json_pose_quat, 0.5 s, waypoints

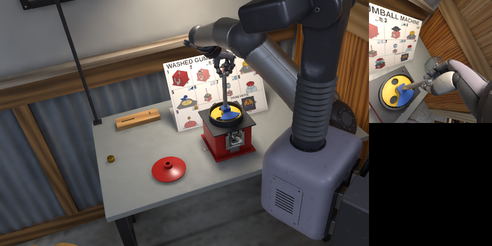R 516 -322 1087, 1 0 -100, -26 -97 -1, 8, tips 13 28 104, 19 48 105, 5 49 105, -9 36 47. Base. Camera -158 514 1715, 58 -53 -61, -73 -67 -11
{"arm": {"position": [0.516, -0.322, 1.087], "rotation": [0.003, -0.991, 0.130, -0.002], "gripper": 0.008, "thumb": [0.013, 0.028, 0.104], "index": [0.019, 0.048, 0.105], "middle": [0.005, 0.049, 0.105], "ring": [-0.009, 0.036, 0.047]}, "base": [0.000, 0.000, 0.000]}

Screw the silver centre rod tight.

{"arm": {"position": [0.515, -0.322, 1.087], "rotation": [0.000, -0.801, 0.599, -0.001], "gripper": 0.000, "thumb": [0.014, 0.040, 0.099], "index": [0.018, 0.041, 0.102], "middle": [0.004, 0.042, 0.102], "ring": [-0.009, 0.035, 0.048]}}
